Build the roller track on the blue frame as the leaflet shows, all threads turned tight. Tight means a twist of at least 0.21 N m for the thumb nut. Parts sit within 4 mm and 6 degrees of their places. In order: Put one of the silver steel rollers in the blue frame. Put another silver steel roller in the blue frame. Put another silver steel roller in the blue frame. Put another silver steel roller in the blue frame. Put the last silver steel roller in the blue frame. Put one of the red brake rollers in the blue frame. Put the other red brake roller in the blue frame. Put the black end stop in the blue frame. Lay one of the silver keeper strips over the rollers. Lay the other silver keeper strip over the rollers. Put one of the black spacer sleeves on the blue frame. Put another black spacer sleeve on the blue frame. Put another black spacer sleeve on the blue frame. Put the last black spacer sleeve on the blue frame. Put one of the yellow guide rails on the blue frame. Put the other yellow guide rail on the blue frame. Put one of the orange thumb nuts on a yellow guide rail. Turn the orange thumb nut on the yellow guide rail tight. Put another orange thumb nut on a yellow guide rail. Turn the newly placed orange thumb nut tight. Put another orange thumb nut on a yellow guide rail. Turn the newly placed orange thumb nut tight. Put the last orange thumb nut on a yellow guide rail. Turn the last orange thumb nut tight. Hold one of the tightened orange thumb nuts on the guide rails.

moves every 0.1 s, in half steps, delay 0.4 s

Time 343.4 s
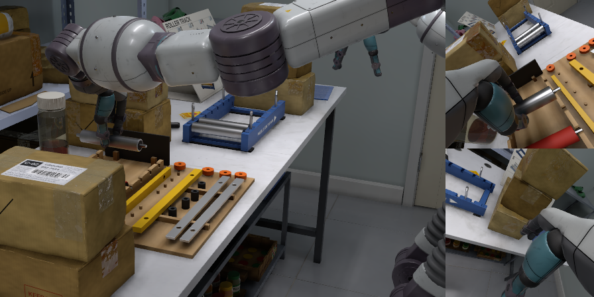C520 R615610756500600500419500559119t521486652i530630654m506630655e725600687 L444619605499600500467499406012t521466653i523421655m509446580e517551513

L591500573e503510504
L590496575e499510511
L586496577e497510519
L582500582e494512530
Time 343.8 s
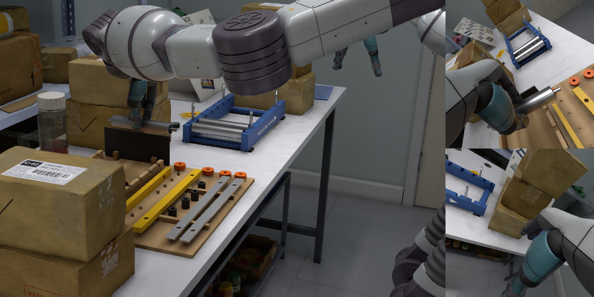C520 R615611756500600500419500559119t521486652i530630654m506630655e725600687 L463615621500600499466499406012t521466653i523421655m509445579e518550509

L573496591e489512544
L566496596e484512557
L557496601503502499500e482510567
L550494604e482508576
